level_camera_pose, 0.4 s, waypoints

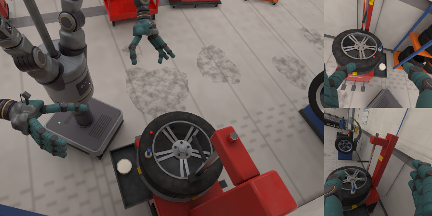R -295 860 401, 97 16 -17, -11 -30 -95, 202, tips 0 -119 232, 37 116 235, 0 116 235, -37 116 235. L 16 1006 937, 16 59 -79, -88 -28 -39, 148, tips 0 94 232, 37 -162 209, 0 -82 235, -37 -162 209. Camera 1685, 9 86 51, 100 -10 0
R426715350597516483489470405202t500500500i500500500m500500500r500500500 L504752484516559421412472461148t500500500i500500500m500500500r500500500

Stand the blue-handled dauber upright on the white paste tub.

R426715350597515484489470405202 L501766462523571434416480449118t500486500i500497498m500519500r500497498
